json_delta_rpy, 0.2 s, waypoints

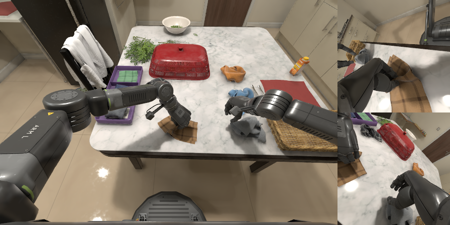R 450 -269 115, 0 0 -100, 98 20 -1, 25, tips 15 27 124, 21 67 126, 4 67 125, -13 68 122, -28 70 110. L 455 -49 30, 22 0 -98, 57 81 13, 0, tips 15 -37 125, 22 -52 126, 1 -50 127, -13 -47 121, -28 -49 110. Base. Head 0 52. Camera 79 -2 642, 60 0 -80, 0 -100 0

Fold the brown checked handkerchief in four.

{"right": {"position": {"x": 0.1, "y": -0.1, "z": -0.1}, "grip": 0.27, "thumb": {"thumb_x": -0.2, "thumb_y": -0.3, "thumb_z": 0.2}, "index": {"index_x": 0.2, "index_y": -0.4, "index_z": -0.1}, "middle": {"middle_x": 0.0, "middle_y": 0.3, "middle_z": 0.0}, "ring": {"ring_x": 0.0, "ring_y": -0.5, "ring_z": 0.0}, "little": {"little_x": 0.1, "little_y": -0.4, "little_z": 0.0}}, "left": {"position": {"x": 0.6, "y": 1.3, "z": 11.4}, "rotation": {"roll": -0.2, "pitch": 1.2, "yaw": 1.6}, "thumb": {"thumb_x": 4.7, "thumb_y": -36.3, "thumb_z": -17.7}, "index": {"index_x": -2.6, "index_y": 19.4, "index_z": -9.3}, "middle": {"middle_x": 3.9, "middle_y": 12.1, "middle_z": -7.0}, "ring": {"ring_x": 0.0, "ring_y": 0.1, "ring_z": 0.0}, "little": {"little_x": 0.2, "little_y": -0.5, "little_z": 0.0}}, "base": {"forward": 0.1, "left": 0.1, "turn_left": 0.0}, "head": {"pan": -0.1, "tilt": -0.1}}
